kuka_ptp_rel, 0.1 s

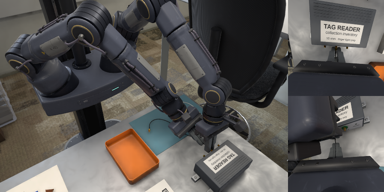R joints -38 74 -3 80 69 -18 146, 575 182 41, 62 31 -73, 0 -92 -39, 1. L joints -22 63 -41 76 30 41 161, 614 184 45, 18 -7 -98, -1 -100 7, 7. Torso joints 534. Base. Camera 835 -236 662, -62 42 -66, 58 82 -2

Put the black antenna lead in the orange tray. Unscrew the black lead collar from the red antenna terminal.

R: GRIP(0.0)
L: GRIP(0.4)
